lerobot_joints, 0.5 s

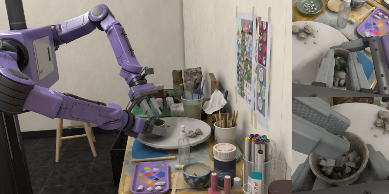R joints 78 68 69 115 -9 14 79, 539 -168 65, 67 56 -48, 64 -77 0, 81. L joints 112 -3 46 87 57 8 67, 542 -169 119, 37 -65 -67, -87 -49 0, 24. Torso joints 629. Camera 544 -1257 503, -2 96 -28, 100 0 -8
{"right_j1.pos": 78.0, "right_j2.pos": 67.6, "right_j3.pos": 68.7, "right_j4.pos": 115.2, "right_j5.pos": -9.1, "right_j6.pos": 13.9, "right_j7.pos": 78.9, "right_grip.pos": 86, "left_j1.pos": 112.4, "left_j2.pos": -3.1, "left_j3.pos": 46.5, "left_j4.pos": 86.6, "left_j5.pos": 56.8, "left_j6.pos": 8.2, "left_j7.pos": 66.8, "left_grip.pos": 25, "t1.pos": 628.8}

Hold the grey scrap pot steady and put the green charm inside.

{"right_j1.pos": 78.1, "right_j2.pos": 67.5, "right_j3.pos": 68.6, "right_j4.pos": 115.2, "right_j5.pos": -9.0, "right_j6.pos": 13.9, "right_j7.pos": 78.8, "right_grip.pos": 84, "left_j1.pos": 107.1, "left_j2.pos": -3.7, "left_j3.pos": 47.3, "left_j4.pos": 83.2, "left_j5.pos": 53.7, "left_j6.pos": 9.2, "left_j7.pos": 66.0, "left_grip.pos": 41, "t1.pos": 628.8}
